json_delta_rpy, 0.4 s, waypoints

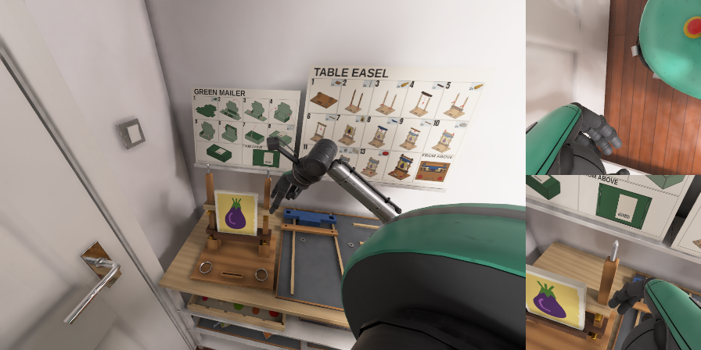R 387 -322 1103, 16 43 -89, 68 -70 -22, 70, tips 15 4 125, 24 90 126, 7 89 125, -10 40 66, -21 39 59. L 4 360 482, -68 16 -72, -73 -9 67, 25, tips 15 -27 124, 21 -67 126, 4 -66 125, -12 -68 122, -27 -70 109. Base. Head -36 31. Camera 83 -53 1451, 68 -50 -53, -59 -81 1

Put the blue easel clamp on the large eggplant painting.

{"right": {"position": {"x": -40.5, "y": -130.6, "z": -97.6}, "rotation": {"roll": -4.8, "pitch": 1.6, "yaw": -3.5}, "thumb": {"thumb_x": 0.1, "thumb_y": 0.1, "thumb_z": 0.0}, "index": {"index_x": 0.0, "index_y": 0.2, "index_z": 0.0}, "middle": {"middle_x": 0.0, "middle_y": 0.2, "middle_z": 0.0}, "ring": {"ring_x": -0.1, "ring_y": 0.0, "ring_z": -0.3}, "little": {"little_x": 0.2, "little_y": 0.0, "little_z": 0.0}}, "left": {"position": {"x": -0.1, "y": 0.2, "z": 0.0}, "thumb": {"thumb_x": 0.1, "thumb_y": 0.2, "thumb_z": 0.0}, "index": {"index_x": 0.0, "index_y": 0.1, "index_z": -0.8}, "middle": {"middle_x": 0.0, "middle_y": 0.7, "middle_z": 0.1}, "little": {"little_x": 0.0, "little_y": -0.6, "little_z": 0.2}}, "head": {"pan": 0.1, "tilt": 0.0}}
